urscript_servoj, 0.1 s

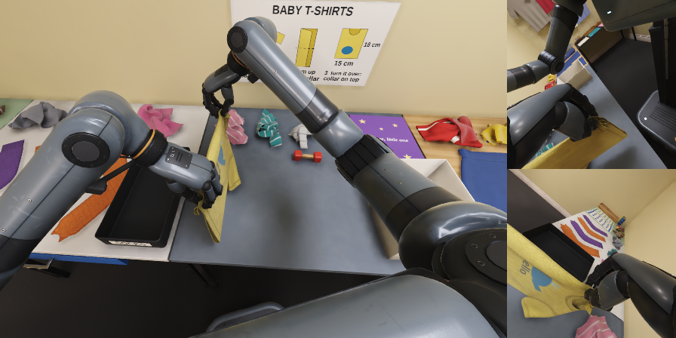R joints 52 26 -25 85 68 -87 -29, 640 -52 264, 0 -1 -100, 29 96 -1, 0, tips 17 41 122, 24 58 124, 6 57 124, -13 52 121. L joints 33 44 -28 136 91 -90 -28, 367 36 262, -1 0 -100, 30 95 -1, 0, tips 17 -44 121, 25 -59 124, 6 -58 124, -13 -54 121. Torso joints 695. Base. Head -14 53. Camera 123 -17 662, 59 -15 -79, -25 -97 0
servoj([0.9128, 0.4599, -0.4288, 1.4893, 1.1880, -1.5184, -0.4981]) # right
rq_move(255) # right
set_thumb([0.017, 0.041, 0.122]) # right
set_index([0.024, 0.058, 0.124]) # right
set_middle([0.006, 0.057, 0.124]) # right
set_ring([-0.013, 0.052, 0.121]) # right
servoj([0.5765, 0.7733, -0.4845, 2.3789, 1.5899, -1.5764, -0.4879]) # left
rq_move(255) # left
set_thumb([0.017, -0.044, 0.121]) # left
set_index([0.025, -0.059, 0.124]) # left
set_middle([0.006, -0.058, 0.124]) # left
set_ring([-0.013, -0.054, 0.121]) # left
set_torso([0.695])
set_base([0.000, 0.000, 0.0000])
set_head([-0.2480, 0.9182])

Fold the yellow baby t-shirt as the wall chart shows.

servoj([0.8583, 0.4809, -0.4233, 1.5171, 1.1863, -1.5046, -0.5245]) # right
set_thumb([0.021, 0.068, 0.109]) # right
set_index([0.023, 0.040, 0.117]) # right
set_middle([0.006, 0.048, 0.120]) # right
set_ring([-0.013, 0.053, 0.121]) # right
servoj([0.5636, 0.7507, -0.5576, 2.3778, 1.5144, -1.5378, -0.4883]) # left
set_thumb([0.021, -0.068, 0.109]) # left
set_index([0.024, -0.042, 0.117]) # left
set_middle([0.006, -0.050, 0.120]) # left
set_ring([-0.013, -0.055, 0.121]) # left
set_base([0.000, 0.000, 0.0003])
